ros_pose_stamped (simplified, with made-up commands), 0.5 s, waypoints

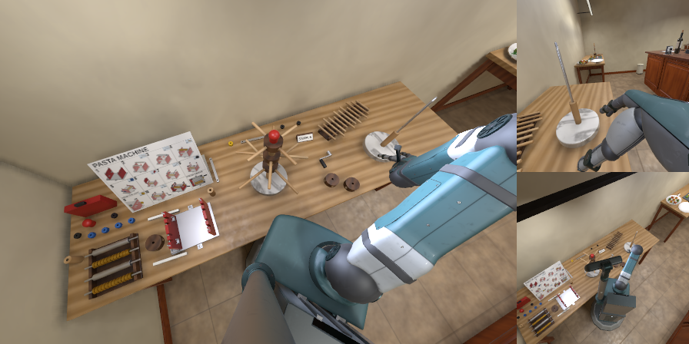R 615 -150 1061, 63 33 -71, 47 -88 0, 86, tips 15 -5 125, 23 94 128, 7 98 125. Base. Camera -5 200 1737, 38 19 -90, 45 -89 0
pose: {position: {x: 0.6149, y: -0.1498, z: 1.0609}, orientation: {x: -0.896, y: -0.223, z: -0.372, w: 0.093}}
gripper: {position: 0.0857}
thumb: {thumb_x: 0.0153, thumb_y: -0.0046, thumb_z: 0.1247}
index: {index_x: 0.0234, index_y: 0.0941, index_z: 0.1276}
middle: {middle_x: 0.0067, middle_y: 0.0982, middle_z: 0.1253}
base: {forward: 0.0000, left: 0.0000, turn_left: 0.000}

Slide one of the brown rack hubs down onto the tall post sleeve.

pose: {position: {x: 0.4729, y: -0.1191, z: 0.9264}, orientation: {x: -0.900, y: -0.206, z: -0.373, w: 0.088}}
gripper: {position: 0.0859}
thumb: {thumb_x: 0.0154, thumb_y: -0.0045, thumb_z: 0.1247}
index: {index_x: 0.0236, index_y: 0.0988, index_z: 0.1253}
middle: {middle_x: 0.0066, middle_y: 0.0985, middle_z: 0.1253}
